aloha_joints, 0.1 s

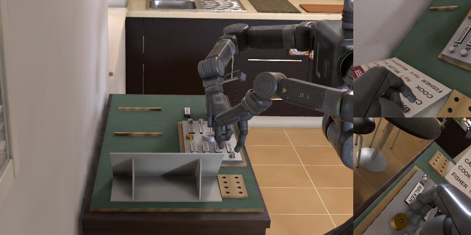R joints 82 34 -93 103 102 -53 -39, 388 -12 46, 0 0 -100, -18 98 0, 20, tips 15 29 124, 24 66 126, 6 63 125, -10 40 66, -22 39 59. L joints 114 84 -110 127 79 -54 23, 403 300 145, 0 0 -100, -91 42 0, 17, tips 15 -24 125, 16 -69 126, 6 -43 74, -10 -40 66, -22 -39 59. Torso joints 282. Base. Camera 607 1760 804, -4 -93 -37, -100 3 3
[1.982, 1.459, -1.917, 2.214, 1.375, -0.950, 0.394, 0.17, 0.015, -0.024, 0.125, 0.016, -0.069, 0.126, 0.006, -0.043, 0.074, -0.010, -0.040, 0.066, -0.022, -0.039, 0.059, 1.435, 0.593, -1.620, 1.805, 1.780, -0.918, -0.678, 0.21, 0.015, 0.029, 0.124, 0.024, 0.066, 0.126, 0.006, 0.063, 0.125, -0.010, 0.040, 0.066, -0.022, 0.039, 0.059, 0.282, 0.000, 0.000, 0.000]

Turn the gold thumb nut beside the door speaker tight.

[1.980, 1.459, -1.919, 2.213, 1.374, -0.948, 0.394, 0.17, 0.015, -0.025, 0.125, 0.015, -0.069, 0.126, 0.006, -0.043, 0.074, -0.010, -0.040, 0.066, -0.021, -0.039, 0.059, 1.452, 0.577, -1.653, 1.850, 1.743, -0.879, -0.608, 0.20, 0.015, 0.030, 0.124, 0.024, 0.064, 0.125, 0.006, 0.064, 0.126, -0.010, 0.040, 0.065, -0.021, 0.039, 0.059, 0.283, 0.000, 0.000, 0.000]
